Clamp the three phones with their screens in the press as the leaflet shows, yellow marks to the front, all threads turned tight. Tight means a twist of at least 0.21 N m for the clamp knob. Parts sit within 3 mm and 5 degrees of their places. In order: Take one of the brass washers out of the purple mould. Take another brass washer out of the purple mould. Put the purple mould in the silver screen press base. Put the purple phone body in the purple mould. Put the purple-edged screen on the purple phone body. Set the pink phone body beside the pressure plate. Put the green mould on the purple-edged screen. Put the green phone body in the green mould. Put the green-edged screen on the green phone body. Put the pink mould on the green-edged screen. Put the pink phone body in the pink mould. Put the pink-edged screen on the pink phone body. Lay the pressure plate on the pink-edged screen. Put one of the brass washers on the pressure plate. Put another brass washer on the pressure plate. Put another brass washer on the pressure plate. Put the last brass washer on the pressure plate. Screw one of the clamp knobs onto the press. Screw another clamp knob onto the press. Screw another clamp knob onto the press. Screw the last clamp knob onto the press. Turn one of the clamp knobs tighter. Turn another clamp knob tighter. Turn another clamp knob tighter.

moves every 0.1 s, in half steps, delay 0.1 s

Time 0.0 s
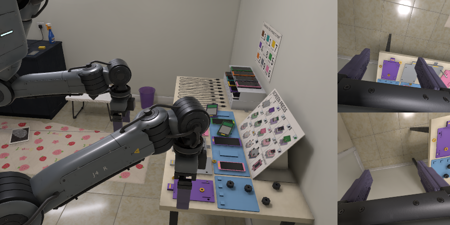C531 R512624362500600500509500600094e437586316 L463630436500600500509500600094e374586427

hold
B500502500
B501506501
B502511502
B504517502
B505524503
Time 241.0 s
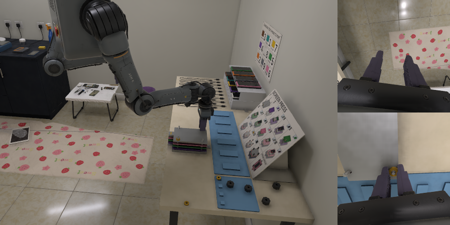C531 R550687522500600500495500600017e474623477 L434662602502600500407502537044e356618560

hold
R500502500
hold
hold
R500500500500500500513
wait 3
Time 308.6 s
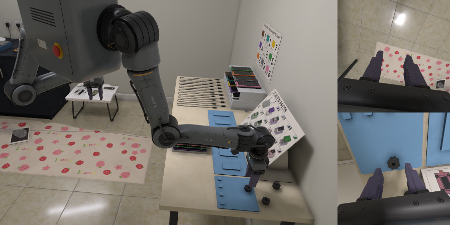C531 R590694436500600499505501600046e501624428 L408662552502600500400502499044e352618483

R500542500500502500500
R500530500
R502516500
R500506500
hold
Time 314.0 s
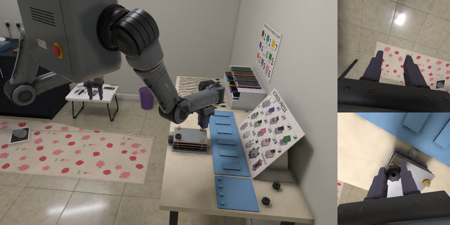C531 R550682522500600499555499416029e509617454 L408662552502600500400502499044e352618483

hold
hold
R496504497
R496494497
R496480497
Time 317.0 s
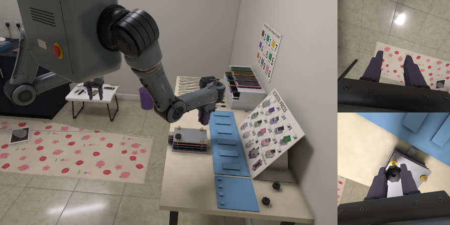C531 R550676522500600500555500416029e503618458 L408662552502600500400502499044e352618483

hold
R500500500
hold
R500502500
R500516500
R500530500
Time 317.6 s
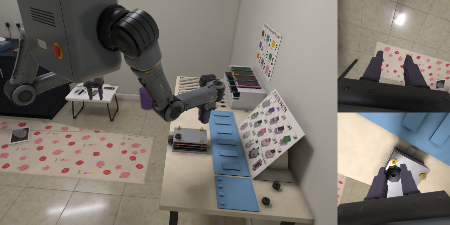C531 R550676523500600499555500416029e504617458 L408662552502600500400502499044e352618483

R502530498
R502526500
R500520500
R500514500
R500512500
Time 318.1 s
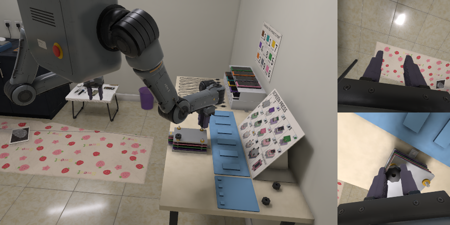C531 R551683522500600499555500416029e509617454 L408662552502600500400502499044e352618483

R500510500
R500510500
hold
R502500500500500498500
hold
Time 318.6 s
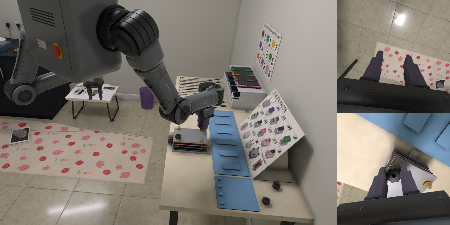C531 R550684522500600499555500416029e509617453 L407662552502600500400502499044e352618483

R502498500500508500500
R502498500500550500500
R502498500500594498500
R502498500500612498500
R502500498500616498500
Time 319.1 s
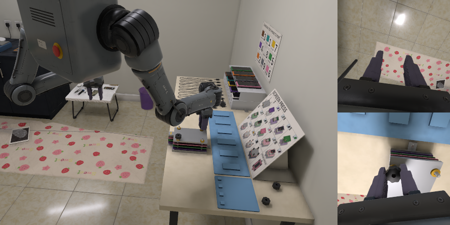C531 R550684522500600499499499400029e504620452 L407662552502600500400502499044e352618483

R502500498500616498500
R502500498500616498500
R500500500500614498500
R500498500500614498500
R500498500500614498500
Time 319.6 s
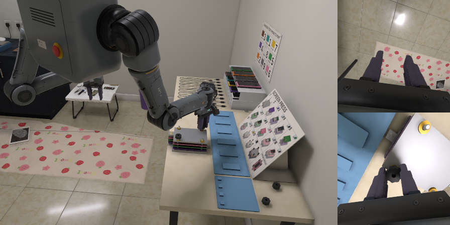C531 R550684521500600500410500456029e497622449 L407662552502600500400502499044e352618483

R500500500500616500500
R500500502500616500500
R500500502500614498500
R502500502500614498500
R502500502500616498500
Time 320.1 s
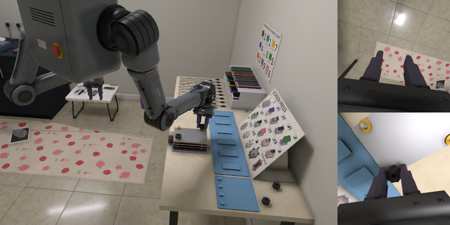C531 R549684522500600500421500561029e495623450 L407662552502600500400502499044e352618483

R502500502500616498500
R502500502500614498500
R502500502500614500500e501488531
R504500503500616500500
R504500503498616498500
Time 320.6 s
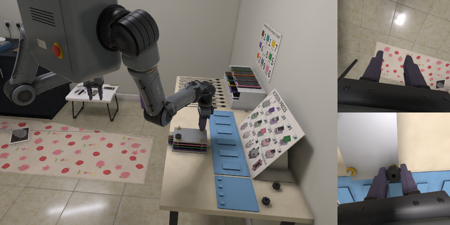C531 R549684522499600500519500598029e494620456 L407662552502600500400502499044e352618483

R504500503498614498500
R504500503500614498500
R504500501500616500500
R504500501500616500500e496482536
R504500501498614500500e501492516
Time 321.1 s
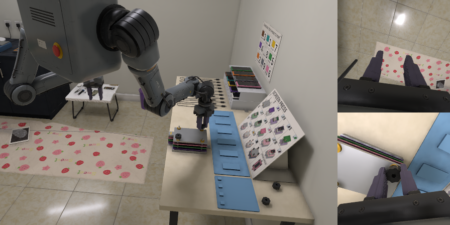C531 R550684522500600500596500527029e493616467 L408662552502600500400502499044e352618483

R504500501498614500500e501496506
R504500501500616498500e500500500
R504500501500616498500e498500500
R504500499500614498500e500500502
R504500499500616500500e496494512
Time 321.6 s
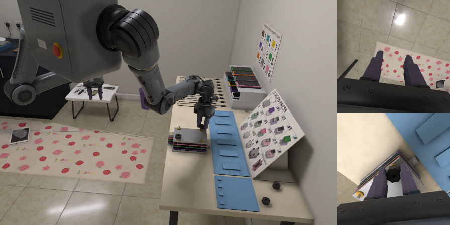C531 R550684522500600500568500426029e494615468 L407662552502600500400502499044e352618483

R504500499500608500500
R502500500500566498500
R502500500500522498500
hold
hold
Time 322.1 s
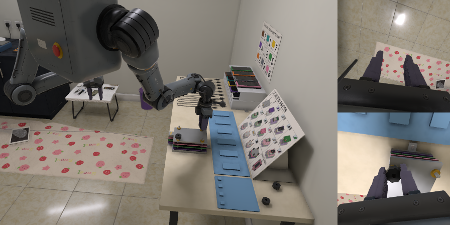C531 R550684522500600500522500402029e492613472 L407662552502600500400502499044e352618483

R502500500500500500511
hold
hold
hold
R500502500500490500500
R500502502500450500500e508514477
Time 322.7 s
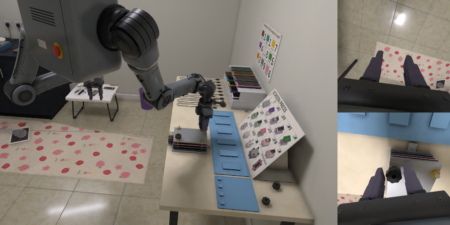C531 R551684522500600500522500402040e493613472 L408662552502600500400502499044e352618483

R500500500500406500500
R500500498500386500500
R500500500500384500500
R498500500500384500500
R498500500500384500500
